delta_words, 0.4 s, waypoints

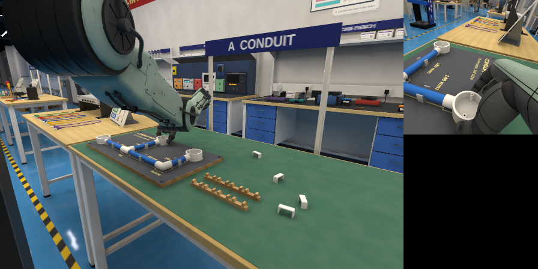R -182 299 1010, -36 89 -30, -70 -5 71, 39, tips 20 16 148, 19 95 150, 8 54 76, -13 52 68. Camera 337, 0 27 96, 100 1 0

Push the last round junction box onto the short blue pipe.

R down 2 tipaway 0 open 4t500496500i500504500m500500501r500500500
